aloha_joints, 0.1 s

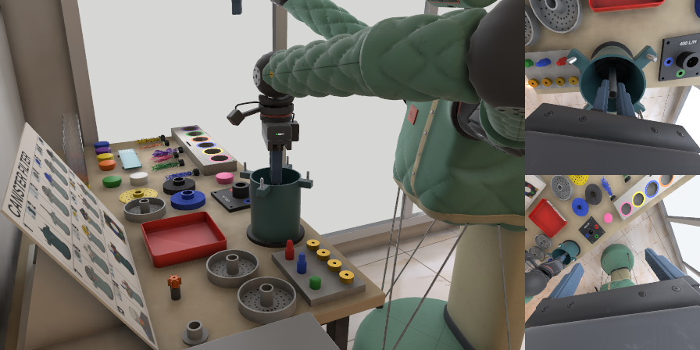R joints 127 41 -88 107 -55 105 -104, 609 -123 458, 0 0 -100, -9 -100 0, 110. L joints 124 54 -116 133 106 -79 73, 556 201 137, 0 -1 -100, 0 -100 1, 14. Torso joints 466. Base. Camera 674 1056 481, -10 -92 -37, -99 11 -1
[2.163, 0.942, -2.021, 2.315, 1.843, -1.373, 1.269, 0.13, 2.218, 0.707, -1.542, 1.861, -0.963, 1.832, -1.811, 1.00, 0.466, 0.000, 0.000, 0.000]

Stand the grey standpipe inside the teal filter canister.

[2.159, 0.941, -2.023, 2.315, 1.839, -1.371, 1.271, 0.11, 2.218, 0.707, -1.542, 1.861, -0.963, 1.832, -1.811, 1.00, 0.465, 0.000, 0.000, 0.000]
